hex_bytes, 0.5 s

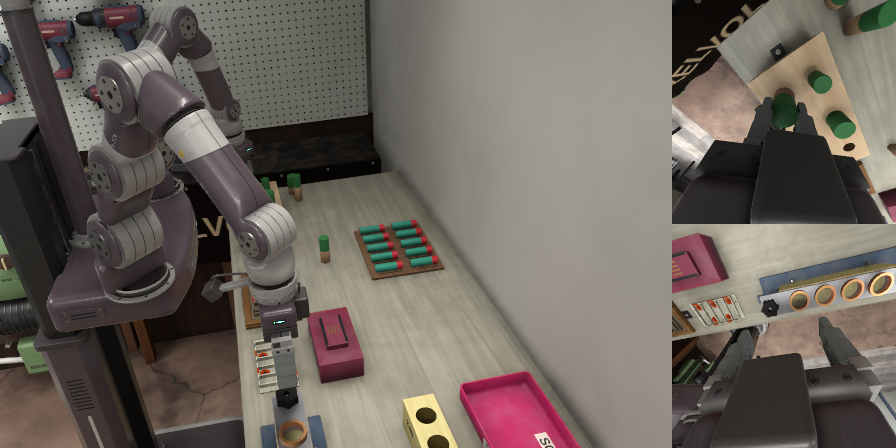R -116 619 645, 0 100 0, 18 0 -98, 94. L -313 729 1495, 6 99 11, 85 0 -52, 33. Base. Camera 843, -3 52 86, 100 6 0

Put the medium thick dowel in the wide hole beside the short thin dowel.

8008008008008008000007DA805932800800800FFC800800800
